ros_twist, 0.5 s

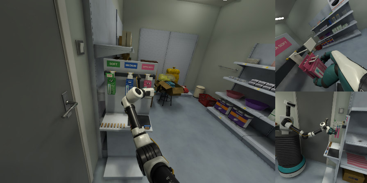R 679 -532 312, 81 -51 -29, -53 -85 1, 57, tips 15 10 124, 24 82 125, 7 82 125, -10 42 56, -22 42 51. Base. Head -35 16. Camera 159 -57 602, 73 -54 -41, -56 -82 10

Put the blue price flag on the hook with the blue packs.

twist: {linear: {x: -0.021, y: 0.014, z: -0.004}, angular: {x: 0.00, y: 0.00, z: 0.00}}
gripper: {position: 0.074}
thumb: {thumb_x: 0.000, thumb_y: -0.010, thumb_z: 0.000}
index: {index_x: 0.000, index_y: 0.012, index_z: 0.000}
middle: {middle_x: 0.000, middle_y: 0.011, middle_z: 0.000}
ring: {ring_x: 0.000, ring_y: -0.004, ring_z: 0.010}
little: {little_x: 0.000, little_y: -0.004, little_z: 0.013}
cmd_vel: {linear: {x: 0.000, y: 0.000}, angular: {z: 0.000}}
head: {pan: 0.00, tilt: 0.00}
